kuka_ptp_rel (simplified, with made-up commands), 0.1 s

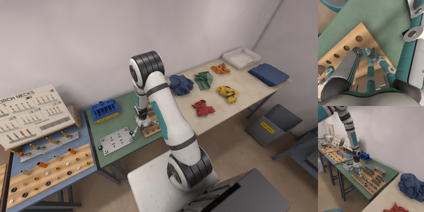R joints -2 48 117 -1 15 2, 493 12 837, 0 0 -100, 100 1 0, 6, tips 0 -11 147, 113 -37 129, 7 9 148, -7 8 149, -113 -37 129. Torso joints 793. Base. Camera 9 151 1733, 54 -30 -79, -48 -88 0

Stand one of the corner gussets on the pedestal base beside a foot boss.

GRIP(1.4)
SET_thumb({thumb_x 0.0, thumb_y 8.3, thumb_z -7.3})
SET_index({index_x -2.4, index_y 0.6, index_z 2.4})
SET_middle({middle_x -4.5, middle_y -6.5, middle_z -6.1})
SET_ring({ring_x 4.4, ring_y -6.2, ring_z -6.3})
SET_little({little_x 2.5, little_y 1.0, little_z 2.6})
